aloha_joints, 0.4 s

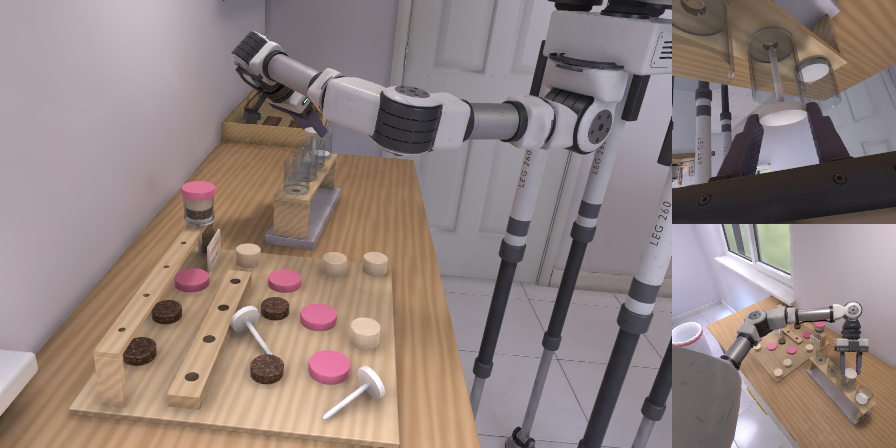R joints 0 92 83 81 45 94 -96, 535 -414 197, -69 -13 -71, 18 -98 0, 43. Torso joints 678. Base. Camera 1143 601 515, -51 -75 -42, -84 53 7
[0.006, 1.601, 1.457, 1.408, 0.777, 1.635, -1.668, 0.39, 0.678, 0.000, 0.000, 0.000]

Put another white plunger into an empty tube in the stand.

[0.004, 1.587, 1.469, 1.412, 0.790, 1.624, -1.658, 0.34, 0.678, 0.000, 0.000, 0.000]
